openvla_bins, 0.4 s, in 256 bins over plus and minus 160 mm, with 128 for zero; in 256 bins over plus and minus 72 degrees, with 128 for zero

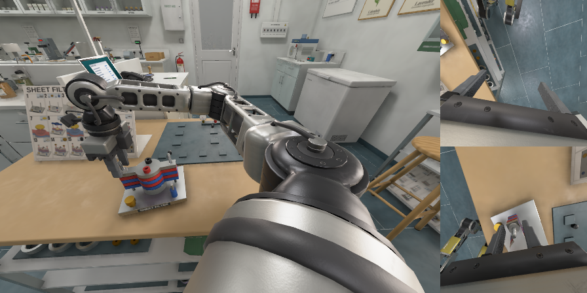R -280 59 414, -11 81 58, -10 -59 80, 36. L -429 99 -67, 0 81 59, -47 52 -71, 110. Base. Head -62 36. Camera 1212, 0 -81 -59

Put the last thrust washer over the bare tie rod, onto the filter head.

138 99 118 128 128 128 85 128 128 128 128 128 128 255 128 128 128 128 128
